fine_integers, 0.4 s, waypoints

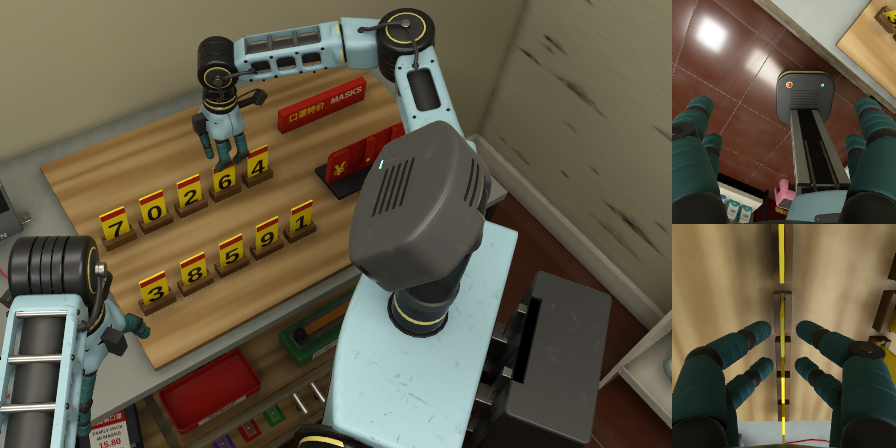R 486 -363 130, 0 1 -100, -82 57 0, 19, tips 19 -18 131, 19 18 131, -19 18 131, -19 -18 131. L 378 163 333, 0 0 -100, 0 -100 0, 112, tips 19 66 131, 19 -66 131, -19 -66 131, -19 66 131. Base. Camera 61 410 1115, 14 -58 -80, -93 -35 9
48562,-36314,12986,-14625,27790,81,1945,1858,-1800,13118,1857,1765,13116,-1857,1766,13116,-1857,-1765,13118,37780,16277,33314,31411,22,-22,11170,1856,6611,13104,1857,-6607,13105,-1857,-6607,13105,-1857,6614,13101,0,0,0

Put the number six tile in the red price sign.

48622,-36383,10655,-14499,27845,-44,1951,1857,-1831,13171,1857,1802,13127,-1857,1803,13127,-1857,-1802,13128,37779,16277,33312,31413,22,-23,11170,1856,6611,13104,1857,-6607,13105,-1857,-6607,13105,-1857,6615,13101,3,15,3
